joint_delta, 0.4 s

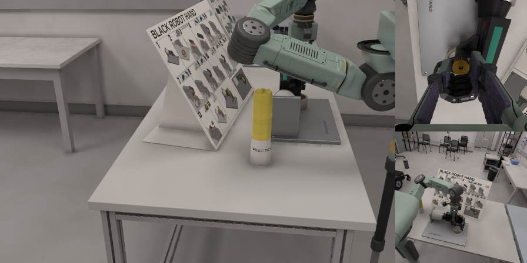R joints -8 106 64 123 62 102 141, 412 -296 175, 1 0 -100, 99 13 1, 30. Torso joints 619. Base. Camera 512 1155 609, 15 -89 -43, -99 -16 -2

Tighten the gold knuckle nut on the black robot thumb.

R470558527499468441054500 T501 B500500500
